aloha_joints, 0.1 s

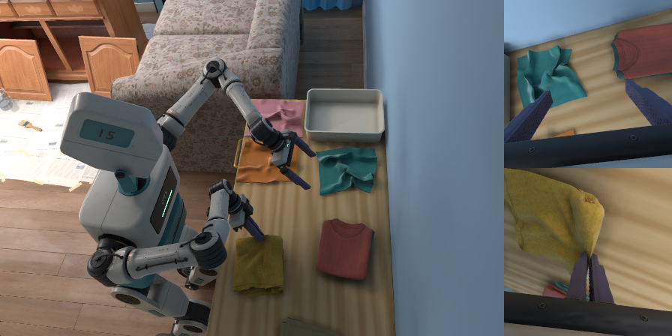R joints 103 -9 -110 100 -105 83 -81, 411 60 64, 45 -14 -88, -16 96 -24, 5. L joints 122 57 -118 114 -107 64 59, 562 277 199, 58 3 -81, -2 -100 -5, 128. Torso joints 306. Base. Camera 692 -666 1493, -21 57 -79, 97 19 -11
[2.132, 0.992, -2.063, 1.984, -1.859, 1.121, 1.029, 1.00, 1.791, -0.156, -1.928, 1.753, -1.826, 1.447, -1.413, 0.04, 0.306, 0.000, 0.000, 0.000]

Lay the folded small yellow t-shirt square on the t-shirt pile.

[2.132, 0.991, -2.063, 1.984, -1.860, 1.121, 1.030, 1.00, 1.836, -0.116, -1.878, 1.785, -1.785, 1.467, -1.437, 0.03, 0.306, 0.000, 0.000, 0.000]
